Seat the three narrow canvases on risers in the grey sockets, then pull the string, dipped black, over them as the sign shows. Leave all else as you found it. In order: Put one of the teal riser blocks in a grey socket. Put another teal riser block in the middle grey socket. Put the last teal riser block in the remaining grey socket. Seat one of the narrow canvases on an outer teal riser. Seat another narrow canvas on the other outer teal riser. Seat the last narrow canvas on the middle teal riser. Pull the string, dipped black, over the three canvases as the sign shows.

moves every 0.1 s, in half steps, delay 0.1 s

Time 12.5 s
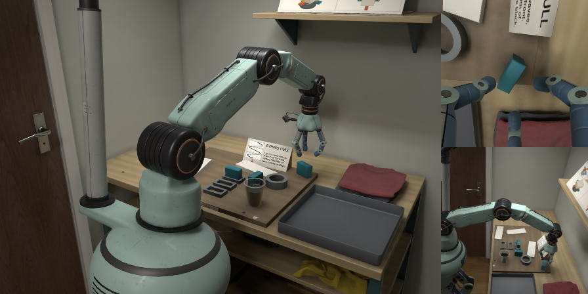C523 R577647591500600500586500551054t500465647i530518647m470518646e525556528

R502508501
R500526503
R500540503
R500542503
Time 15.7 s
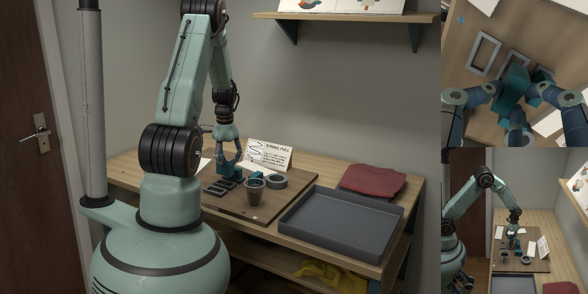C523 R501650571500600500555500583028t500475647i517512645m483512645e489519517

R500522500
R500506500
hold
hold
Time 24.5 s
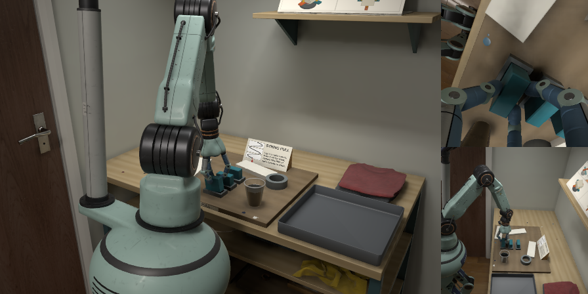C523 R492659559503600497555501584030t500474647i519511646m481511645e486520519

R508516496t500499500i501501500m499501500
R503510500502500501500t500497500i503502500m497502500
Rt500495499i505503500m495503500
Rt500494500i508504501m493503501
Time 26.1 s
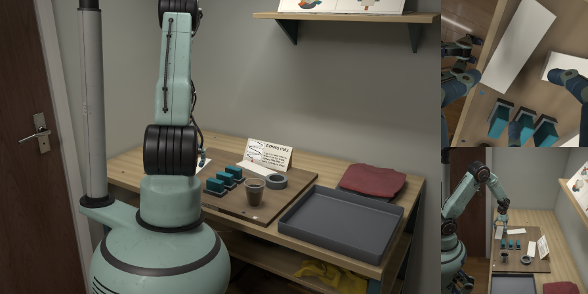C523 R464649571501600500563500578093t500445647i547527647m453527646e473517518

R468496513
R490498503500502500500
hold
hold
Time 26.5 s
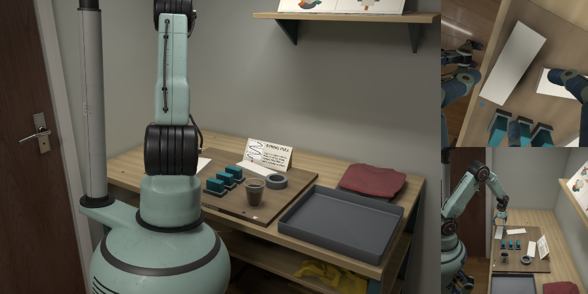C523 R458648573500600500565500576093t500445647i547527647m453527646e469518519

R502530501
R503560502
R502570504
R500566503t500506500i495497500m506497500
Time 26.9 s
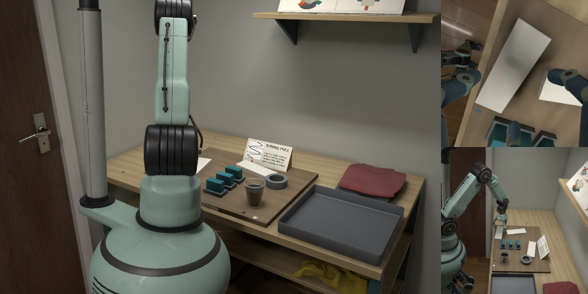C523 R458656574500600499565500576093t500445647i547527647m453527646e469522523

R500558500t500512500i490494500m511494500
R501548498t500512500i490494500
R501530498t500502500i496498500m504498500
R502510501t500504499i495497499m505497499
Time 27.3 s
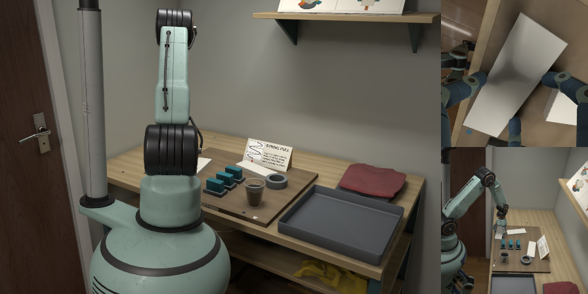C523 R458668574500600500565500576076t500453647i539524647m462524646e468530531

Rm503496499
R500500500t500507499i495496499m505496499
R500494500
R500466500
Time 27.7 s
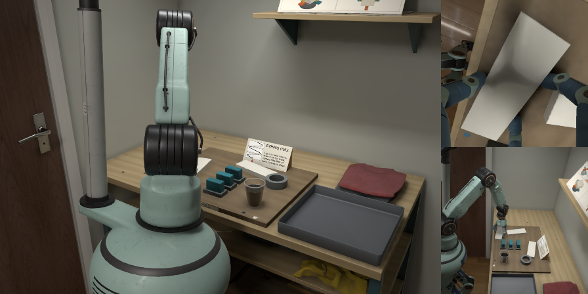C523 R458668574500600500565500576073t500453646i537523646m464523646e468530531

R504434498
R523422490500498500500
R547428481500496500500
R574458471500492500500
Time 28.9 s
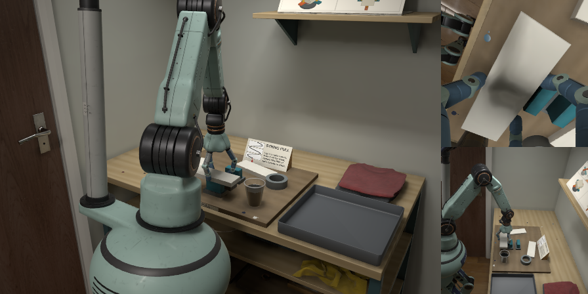C523 R494653560500600500555500584072t500453646i536523646m464523646e487516515

hold
R499500502498500499500
R492502504493500490500
R487506508487502480500
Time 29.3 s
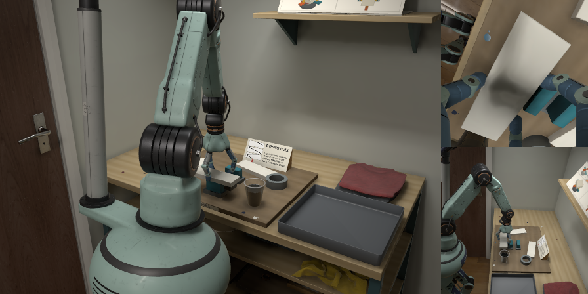C523 R494653560501600499555500584072t500453647i536523646m464523646e486517515

R490510507490502483500
R498512503494500491500
R506508495
R512504491502500501500
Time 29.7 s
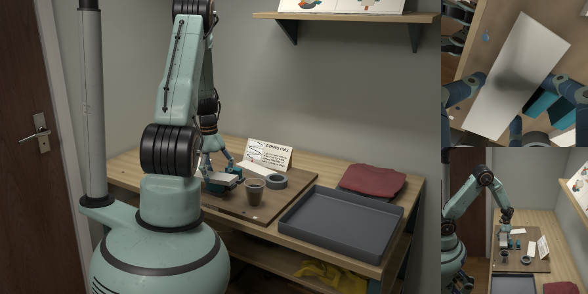C523 R493656560511599492555500583072t500453646i536523646m464523646e483519520

R510506493509500512500
R506512495514500521500t500505500i499497500m501496500
R504514498511500516500t500502500i500499500m500499500
R502514501t500499500i501501500m499501500
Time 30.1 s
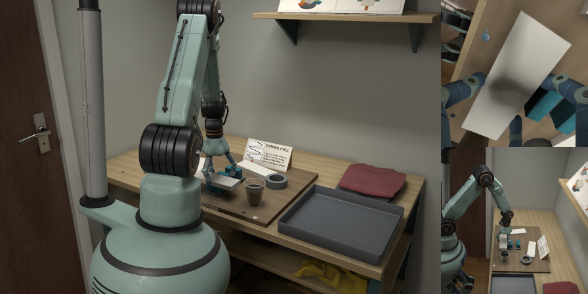C523 R494658560501600500555500583072t500452647i536523646m464523646e487519518

R499510502500500503500t500497500i503502500m497502500
Rt500495500i505503500m495502500
Rt500493500i508504500m491504500
Rt500497500i507502500m493502500
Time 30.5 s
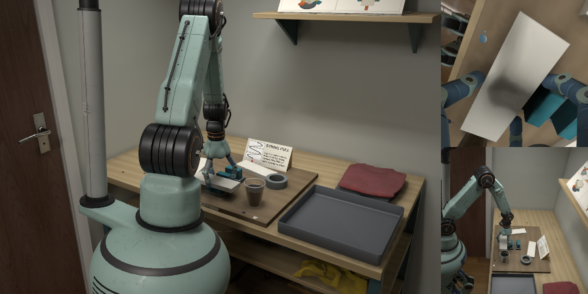C523 R494659560500600500556500583079t500449647i539525646m461525646e487520519

Rm495501500
Rt500502500
hold
Rm499500500
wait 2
R498472506500504500500t500497500i503501500m497501500
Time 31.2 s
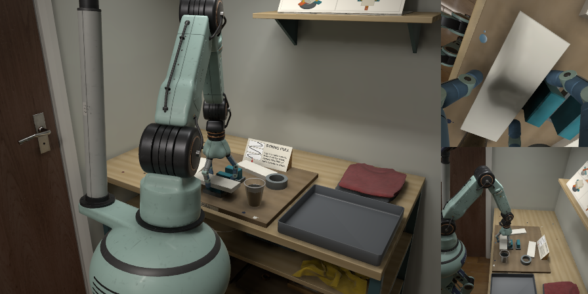C523 R494659560500600500555500583088t500448647i545526646m455526646e487520519

R494448515500512500500
R481456541500536500500
R470478570500562500500t500499500m499501500
R463490585500574500500
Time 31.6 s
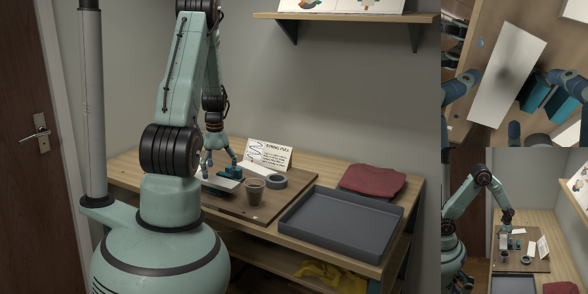C523 R491651566500600500571500571093t500445647i547527646m453527646e484518517

R465492586500574500500
R465492584500574500500
R465492584502574501500
R465494584502574501500
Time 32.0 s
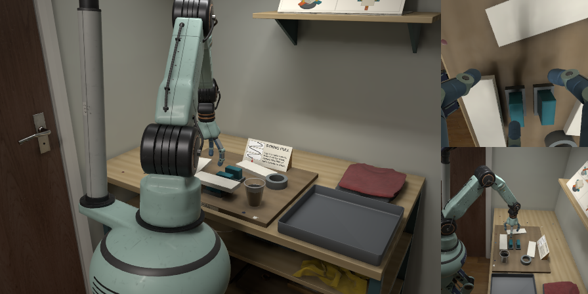C523 R484649585501600499597500524093t500445647i547527646m453527646e480525526

R465494584502574501500
R469494574502566501500
R474494561502556501500
R485496534500532500500
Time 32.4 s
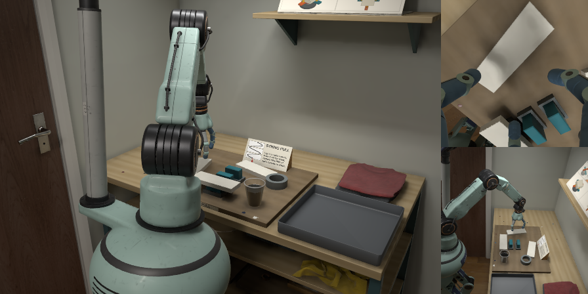C523 R477648602500600500596500472093t500445647i547527646m453527646e477533533

R496498512
hold
hold
R500530500
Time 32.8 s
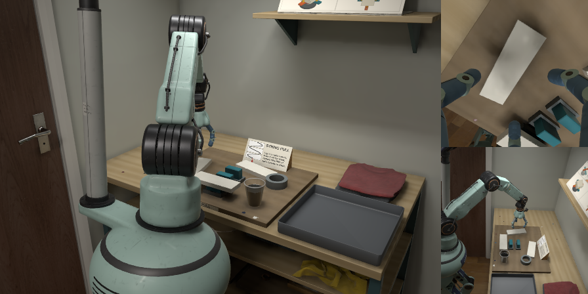C523 R475647605500600499593500463093t500445647i547527646m453527646e476534534

R502560501
R502574501
R502568501t500506500i494497500m505497500
R500560500t500512500i489494500m511494500
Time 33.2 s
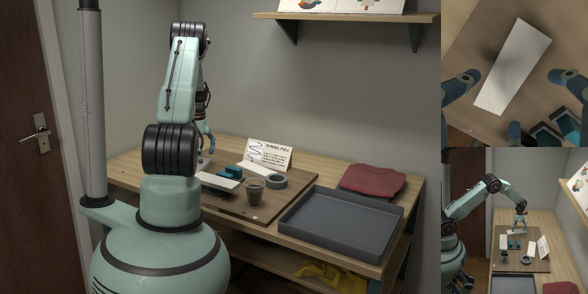C523 R476659605500600499593500463093t500445647i547527646m453527646e476541539

R500550500
R500528500t500501500i497499500m503498500
R500510500t500504499i495497499m504497499
hold
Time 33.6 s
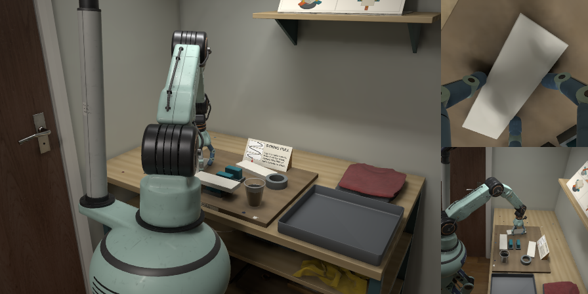C523 R476668605500600500593500463076t500452647i539524646m461524646e476545542

Rt500507499m504496499
R500500500i496496500m504496500
hold
R500480500
R500446500
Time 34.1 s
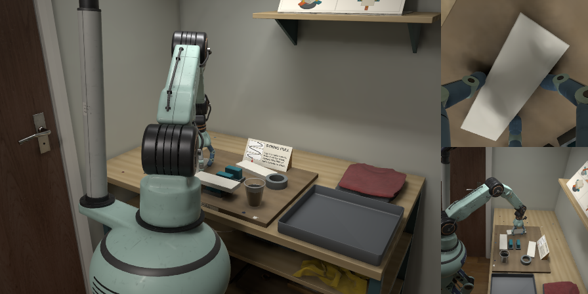C523 R476667605500600500593500464073t500453646i536523646m463523646e476545541

R510424493500486500500
R532424481500464500500
R552444471500444500500
R564474465500430500500
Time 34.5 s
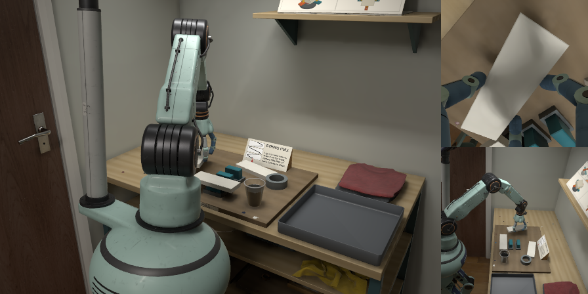C523 R482652601500600500599500487072t500453646i536523646m464523646e479534534

R570498463500424500500
R570506463498422499500
R570506460498420499500
R569506462500422500500
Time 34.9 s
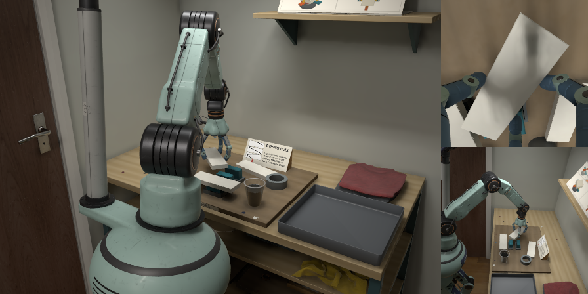C523 R497652593500600500590500543072t500453646i536523646m464523646e487530530

R569504462500422500500
R565504464501426498500
R549504472500444497500
R522502487498474499500
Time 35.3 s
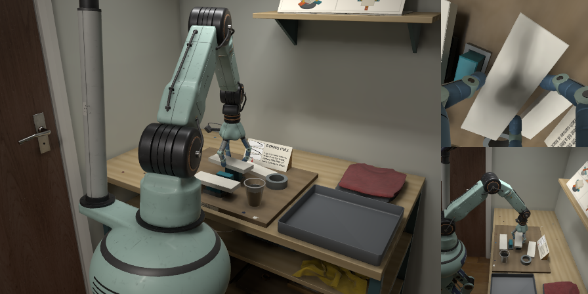C523 R510653585500600501558500582072t500453646i536523646m464523646e493529526

hold
hold
hold
hold
R506502495507500510500
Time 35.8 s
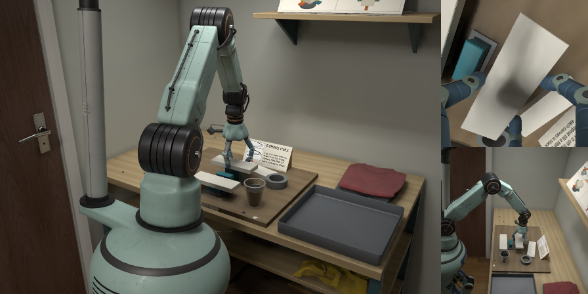C523 R510653585500600500555500583072t500453646i536523646m464523646e494529526

R513504492514500521500
R513506492512500517500
R504510498
R492510504500500503500
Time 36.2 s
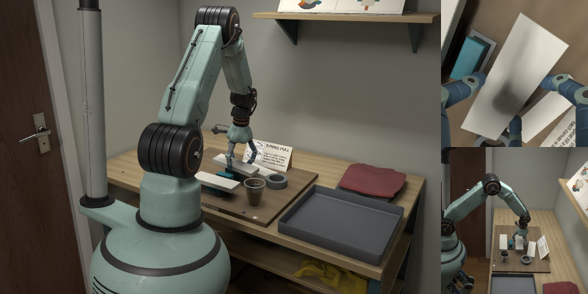C523 R512654584490599507555500584072t500453646i536523646m464523646e498528524

R487506508498500499500
R490506507493500490500
R491510506487500480500t500504500i498497500m502497500
R495514504489500484500t500501500i499499500m501499500
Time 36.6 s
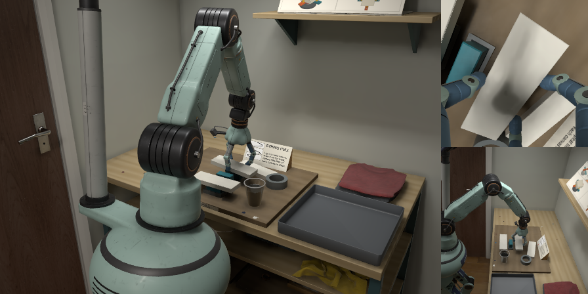C523 R510656585492600505555500584072t500453646i536523646m464523646e496529526

R500514500496500492500t500499500i501500500m499501500
R504510498t500497500i503502500m496502500
Rt500495500i505503500m494503500
Rt500494500i509504500m491504500
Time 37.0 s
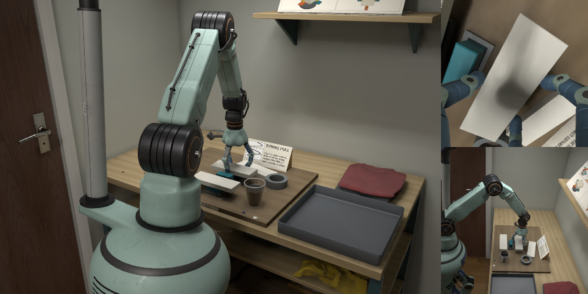C523 R510659585500600501555500584076t500450647i537524646m462524646e494532529

Rt500498500i508502500m493503500
Ri505501500m496501500
Rm498500500
Rt500501500
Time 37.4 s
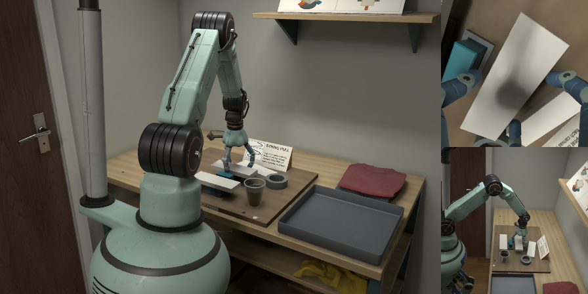C523 R510659585500600501555500584088t500447647i545526646m455526646e494531529

R502500501
hold
hold
R503474502t500498500i503501500m497501500
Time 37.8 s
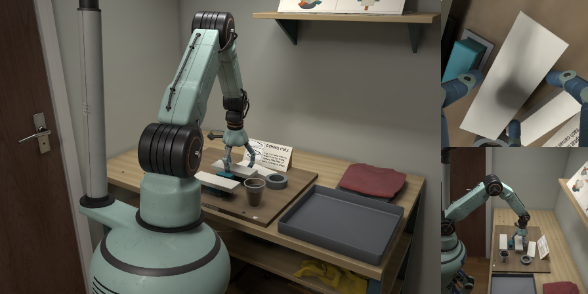C523 R510659585500600500555500584088t500447647i545526646m455526646e494532529

R510450507500504500500
R535452526500512500500m498501500
R562472544499518502500
R576484555499520502500
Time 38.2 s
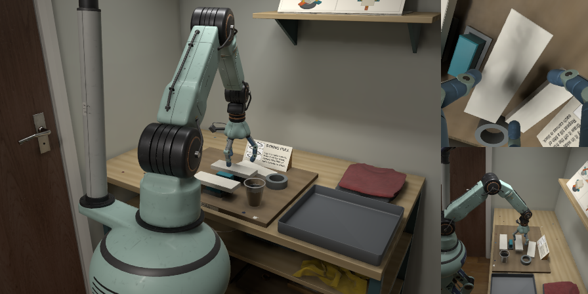C523 R516650589500600500560500580092t500446647i547527646m453527647e497531528

R575488557500522500500
R565490549501520498500
R551492539501514498500
R529494522501508498500
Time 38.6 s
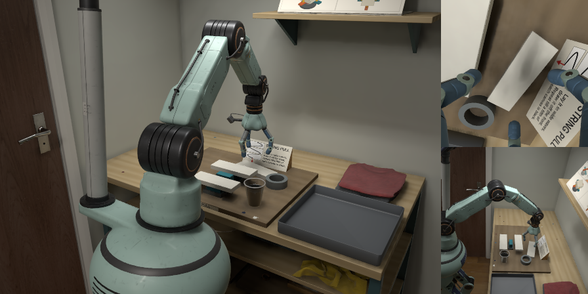C523 R531648600499600500571500571093t500446647i547527646m453527647e503540532

hold
hold
hold
hold
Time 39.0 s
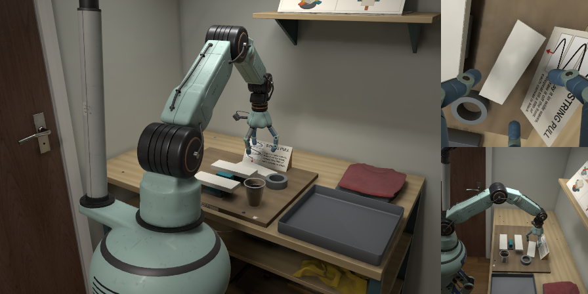C523 R533647602500600500573500569093t500446647i547527646m453527647e503541533

hold
R502530501
R500560503
R500572503
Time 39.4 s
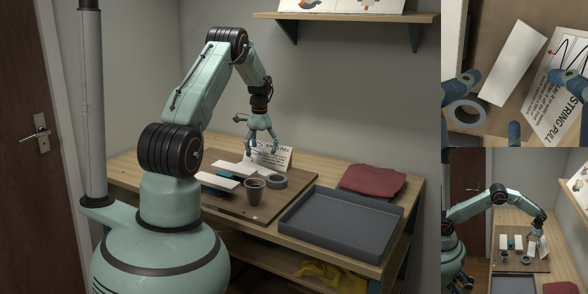C523 R533652602500600500572500569093t500446647i547527646m453527647e504542533

R500566503t500506500i494497500m505497500
R500558500500500500500t500512500i489494500m511494500
R500548500t500508500i494496500m507496500
R500526500i495497500m505497500
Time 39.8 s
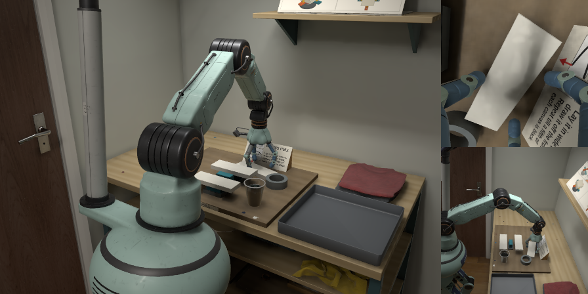C523 R533666602500600500572500569076t500453647i540523646m460523647e506552538

R502510501t500504499i495497499m505497499
Rt500506499
hold
R500496500i497496500
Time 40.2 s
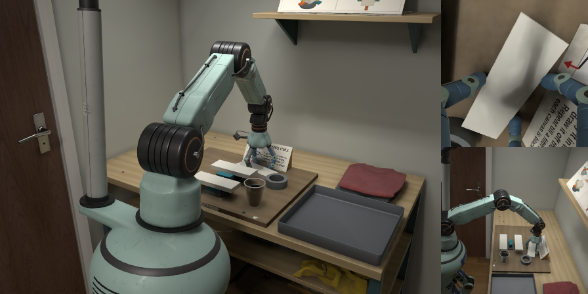C523 R533667602500600500572500569074t500453646i537523646m463523646e506553538

R500470500m502496500
R498438499i498496500
R489418492500498500500
R477416480500496500500
